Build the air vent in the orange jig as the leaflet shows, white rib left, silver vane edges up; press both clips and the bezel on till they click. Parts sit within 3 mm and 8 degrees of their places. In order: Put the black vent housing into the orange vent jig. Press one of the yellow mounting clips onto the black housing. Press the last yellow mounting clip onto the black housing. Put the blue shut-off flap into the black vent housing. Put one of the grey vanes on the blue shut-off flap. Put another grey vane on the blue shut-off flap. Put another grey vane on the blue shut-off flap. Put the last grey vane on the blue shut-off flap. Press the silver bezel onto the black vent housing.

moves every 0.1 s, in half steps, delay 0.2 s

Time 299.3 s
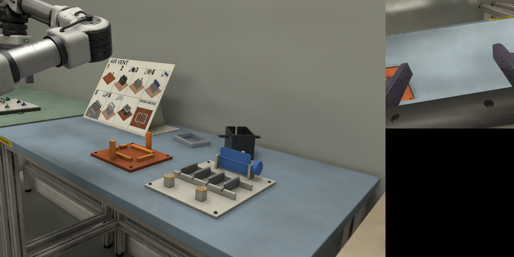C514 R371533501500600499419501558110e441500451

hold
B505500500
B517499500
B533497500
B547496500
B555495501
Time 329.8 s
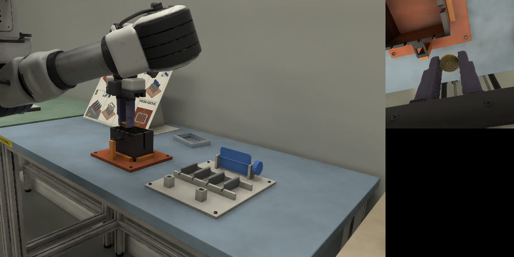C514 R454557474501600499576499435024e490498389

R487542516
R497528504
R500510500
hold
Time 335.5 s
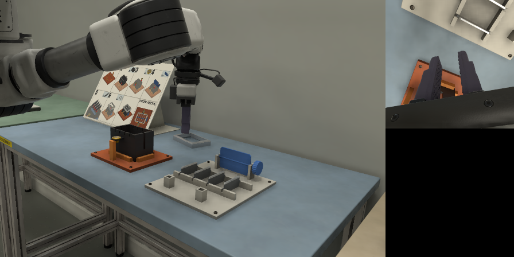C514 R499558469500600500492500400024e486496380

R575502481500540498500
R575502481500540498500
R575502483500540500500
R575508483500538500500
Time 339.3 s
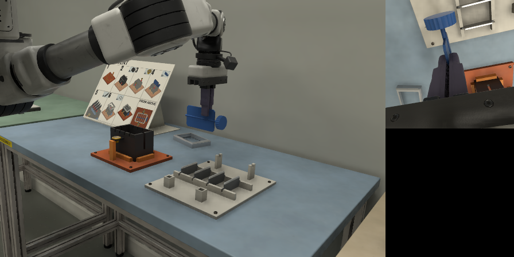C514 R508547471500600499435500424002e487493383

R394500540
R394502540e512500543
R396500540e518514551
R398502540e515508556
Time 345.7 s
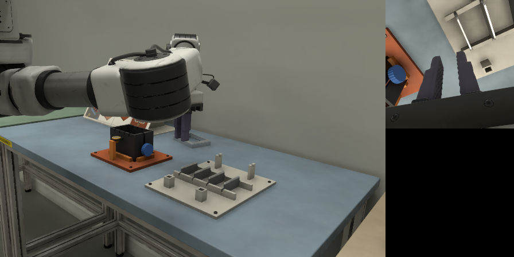C514 R496562461499600500561500421020e488516373

R519552486500478500500
R510546492500490498500
R502528498
R500510500
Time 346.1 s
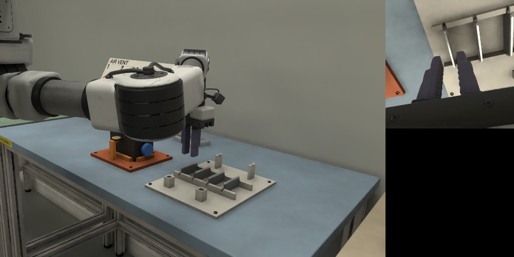C514 R501572457499600500575501434020e487522369

hold
hold
R498516500
R498530502500498500500
R498534502
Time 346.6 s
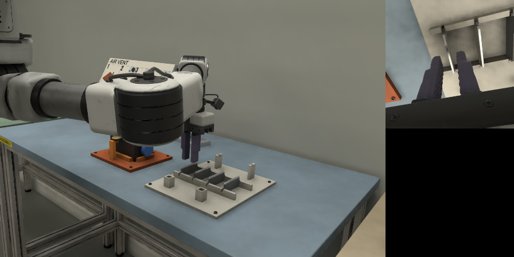C514 R501574457500600500575500434020e486524368

R500528500
R500516500
hold
hold
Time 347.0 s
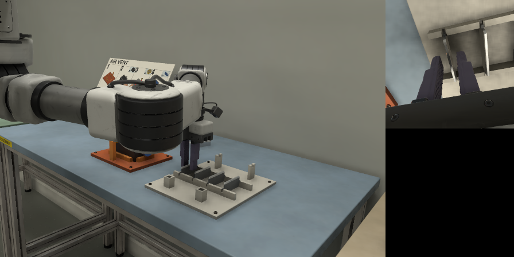C514 R500580457500600500576500435020e486526368

R500500500500500500480
hold
hold
hold
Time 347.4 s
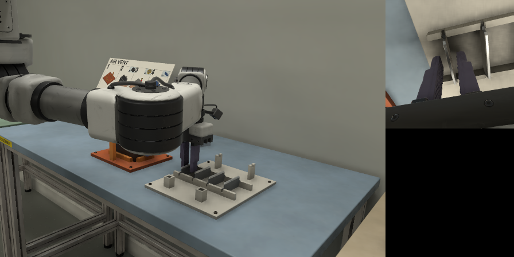C514 R500581457500600500576500435018e486527368

R500496500
R500478500e504496501
R500456500
R496432501
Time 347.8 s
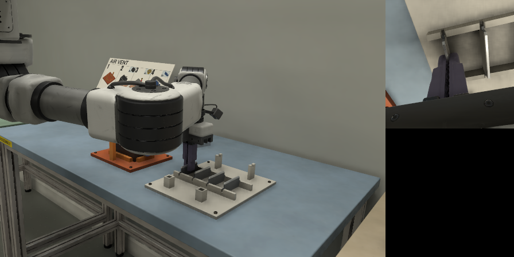C514 R500580457500600500576500435002e486527368

R491414506
R476410520
R458420536e508422532
R439448551e511428545
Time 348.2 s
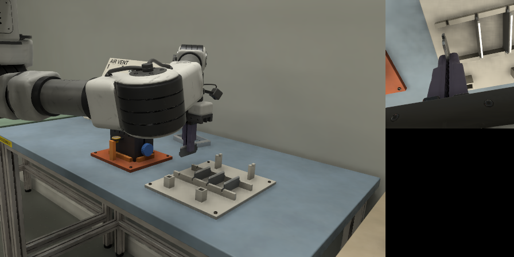C514 R499565458500600500576500435002e487521369

R424472560
R417490565
R417496567
R417500567
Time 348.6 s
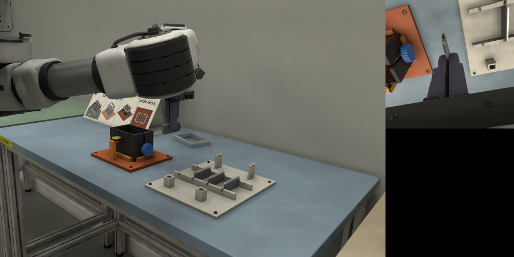C514 R486556469500600500576500435002e489508378

R417500567
R419500567
R419500565
R420502563
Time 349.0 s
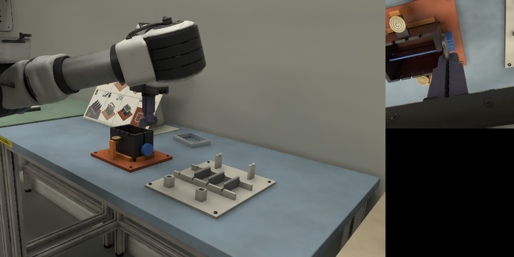C514 R468555483500600499576499435002e493503394

R425504558e504504593
R448516543500500502500e506524569
R473526523
R493520507
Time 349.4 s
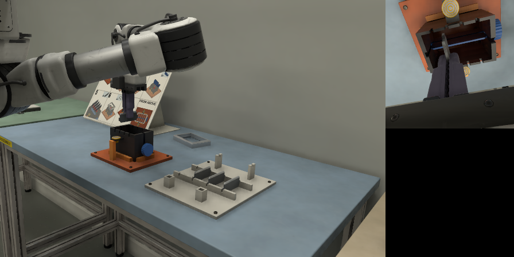C514 R453556495500600499576499435002e494500414

R498508502
hold
hold
R500508500
R500518500
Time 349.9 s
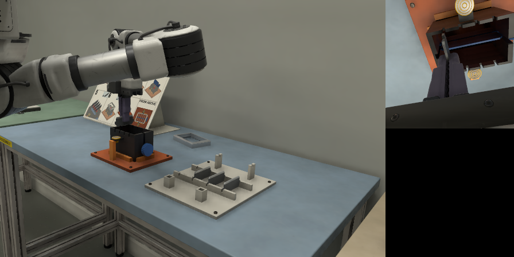C514 R451560497500600499576500435002e495504419

R500522500502500498500
R500520500
R500516500
R500514500
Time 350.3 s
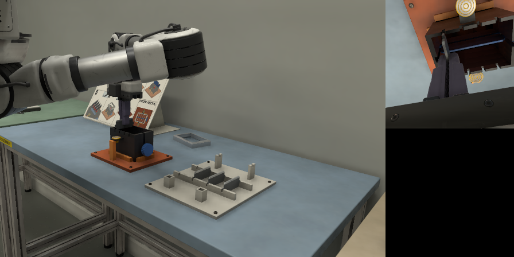C514 R451562497500600500576500435002e495505419

hold
hold
hold
R500500500500500500511
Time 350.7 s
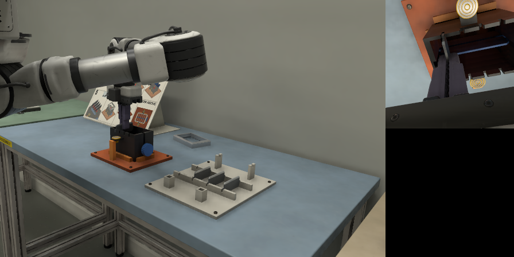C514 R451565497500600500576500435002e495506418

hold
hold
hold
hold
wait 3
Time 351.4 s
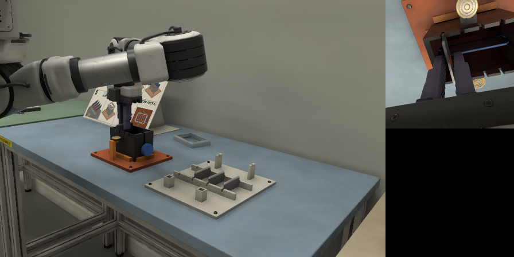C514 R451565497500600500576500435013e495506418

R500480500
R502458498
R515438489
R530436475
R554462458
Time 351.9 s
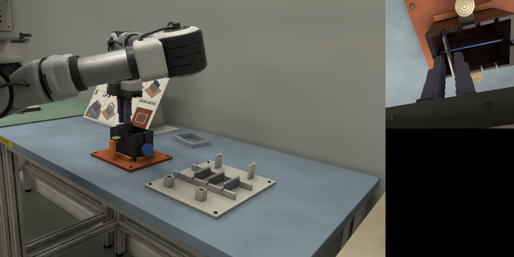C514 R451560497500600500576500435013e495504418

R571494441498500500507
R581514433
R583516433e495532407
R583516433e489532412
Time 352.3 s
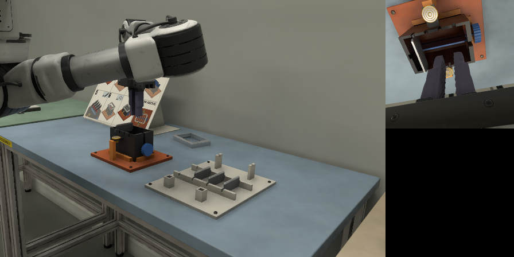C514 R463553487500600500576500435013e494502405

R583516433e484528417
R583516433e481526423
R583516433
R583516433
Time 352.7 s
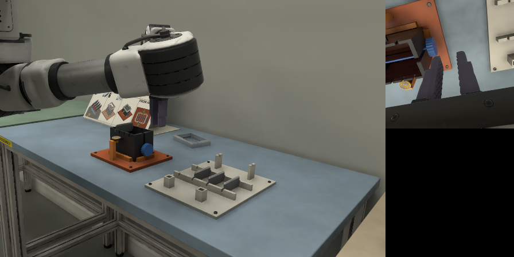C514 R480557473500600500576500435020e492509387

R581516433
R579520434
R576528438
R561542451
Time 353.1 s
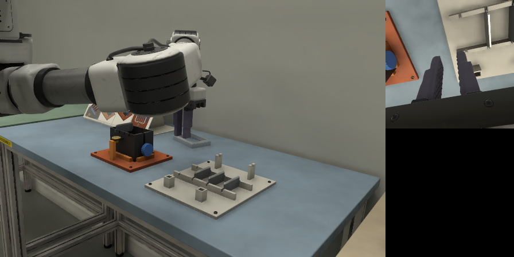C514 R497560460500600500576500435020e487514372

R541554468
R522554484
R509546494
R502526498
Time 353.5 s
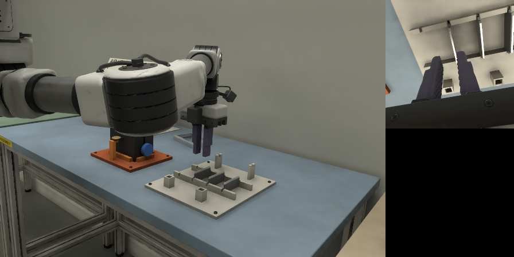C514 R508569451500600500576500435020e484519365

R500510500
hold
hold
R500516500
R500530500498500500500
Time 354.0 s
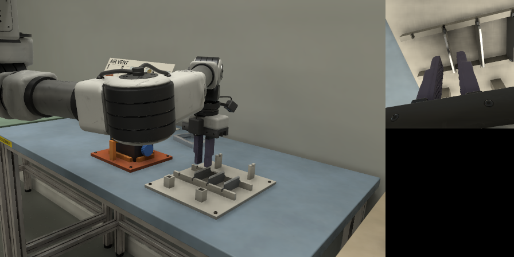C514 R509574450500600500576500435020e483522364

R500534500
R500526500e502518500
R498516500
hold
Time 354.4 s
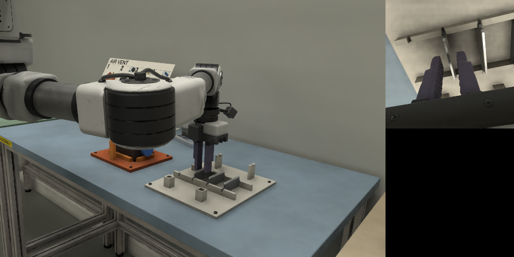C514 R509579450500600499576499435020e484524364

R500500500
R500500500500500500480
hold
hold
hold
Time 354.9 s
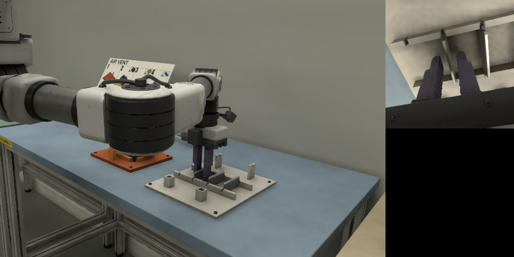C514 R509581450500600499576499435020e484526364

hold
hold
R500496500
R500478500
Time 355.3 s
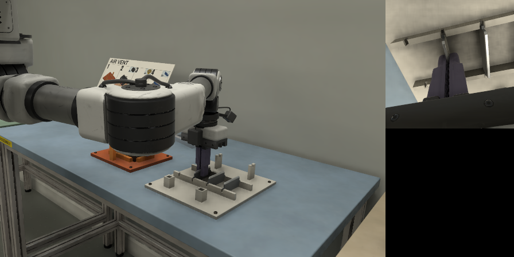C514 R509581450500600499576499435002e484526364

R500454500
R495424503
R488406510
R468408526
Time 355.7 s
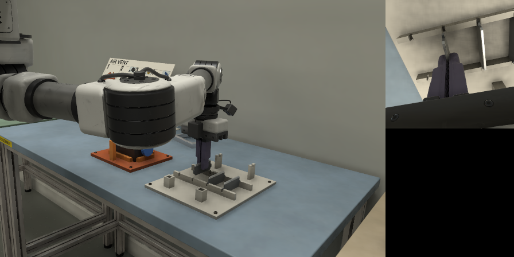C514 R509575450500600499576499435002e484523364

R448424543
R431452557
R419478565
R414494570e527490557
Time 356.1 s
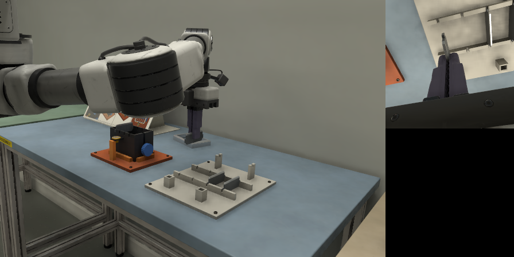C514 R501557456501600499576499435002e485513368

R414500570
R412500572502500502500
R412500570
R414500570
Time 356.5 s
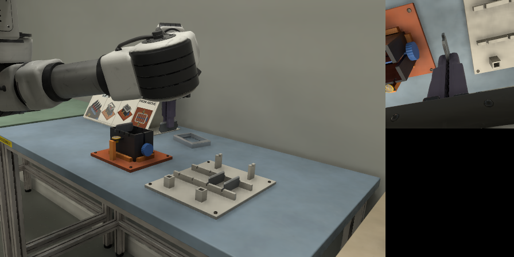C514 R483555471501600499576499435002e490509380

R412502570
R414502570
R421502566
R444514546
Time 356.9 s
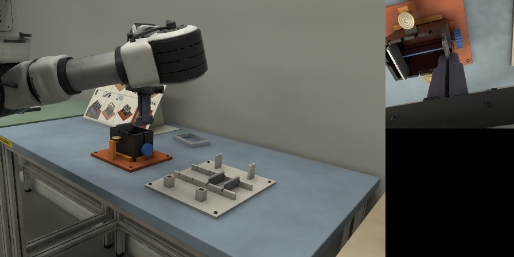C514 R465556485500600499576499435002e494505398

R469526524
R488522508
hold
R500500500
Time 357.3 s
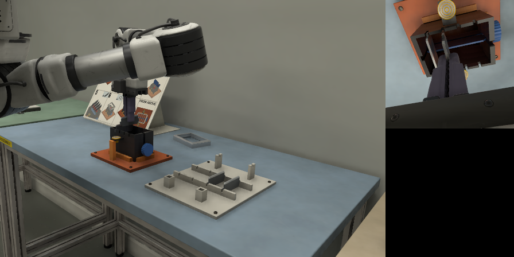C514 R455559493500600499576499435002e495503413

hold
R500502500
R500510500
R500518500
R500518500
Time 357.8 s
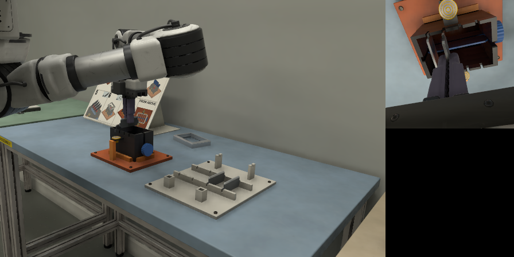C514 R455560493500600499576499435002e495503413

R500516500e504516499
R500516500
R500514500
R500508500
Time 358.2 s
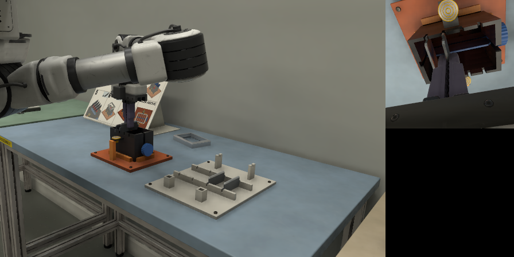C514 R455563493500600499576500435002e495505413

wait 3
R502500500500500500511
hold
R500500500
hold
hold
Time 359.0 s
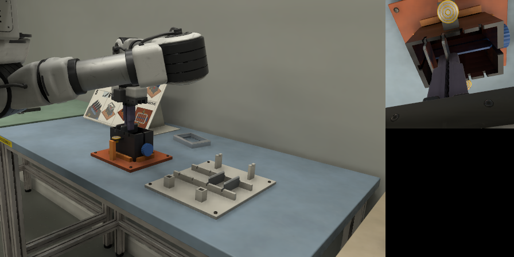C514 R455565493500600499576499435002e496507413

hold
hold
hold
R500478500
R503454496
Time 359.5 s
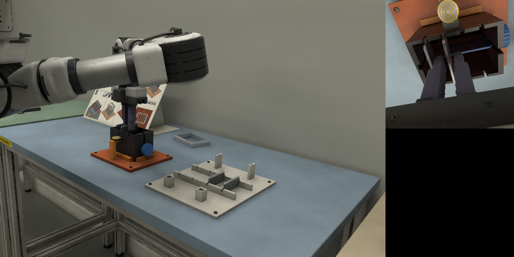C514 R455565493500600499576499435013e496507413

R517436485
R537438471500500500507
R561466451
R578496438
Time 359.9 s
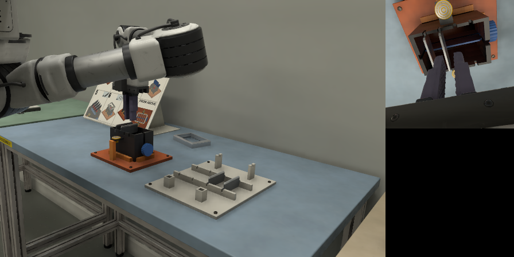C514 R457555492500600499576499435013e495503411

R586514430
R586516430
R586516428e483534413
R588516428
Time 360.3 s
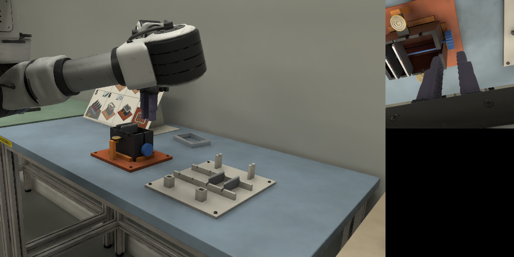C514 R473554479500600500576500435020e493505394

R588516430
R586516430
R586516430
R586516430
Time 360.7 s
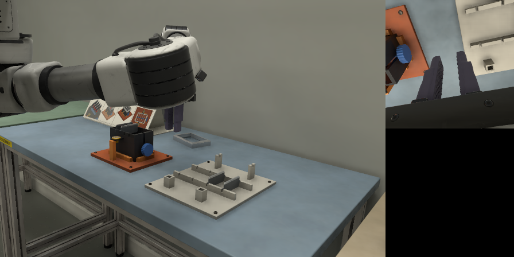C514 R491557464499600500576500435020e489511377

R586518430
R581524433
R566540446
R546554463
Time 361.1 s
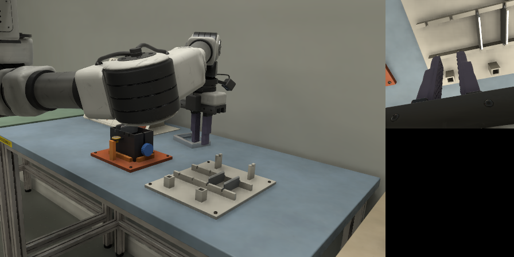C514 R509561450499600500576500435020e484515365

R526558481
R512550492
R502530498
hold
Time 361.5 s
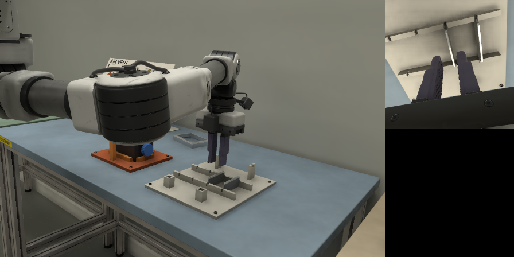C514 R518572443499600500576500435020e482521361

hold
hold
R500516500
R500530500
R500534500
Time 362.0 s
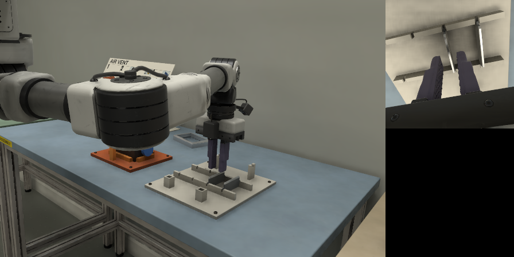C514 R518574443500600500576500435020e481523361

R500526500
R500516500e498516498
hold
hold
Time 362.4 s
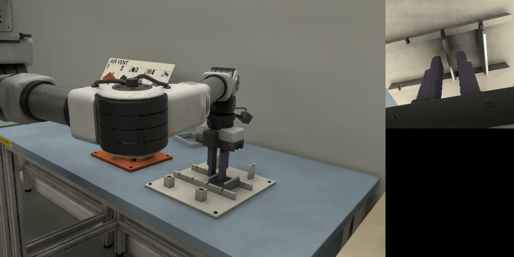C514 R518580443500600500576500435020e481526360

R500500500500500498480
hold
hold
R500500500
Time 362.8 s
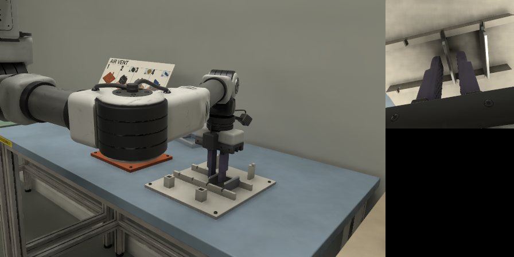C514 R518581443500600500576500435020e481527360

hold
hold
R500496500
R500480500
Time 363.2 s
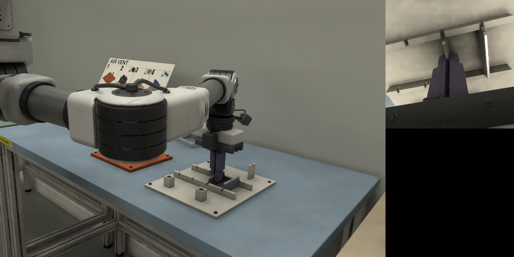C514 R518581443501600500576500435002e481527360

R500458500
R496430501
R491412506
R473410521
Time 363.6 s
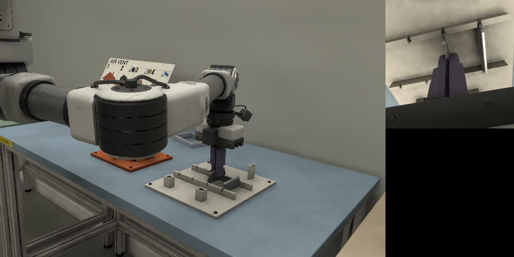C514 R518577443501600500576500435002e481525360

R456422536e507438524
R438446553e507434526
R426470562e513450537
R419488567
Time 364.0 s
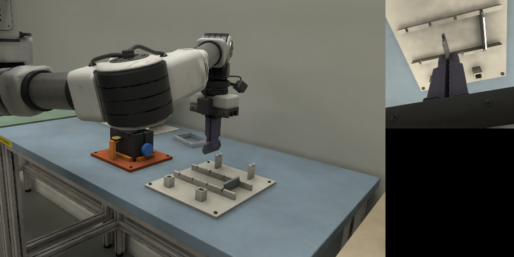C514 R513559447501600500576499435002e482514363

R419498567
R419500567
R417500567
R417500567
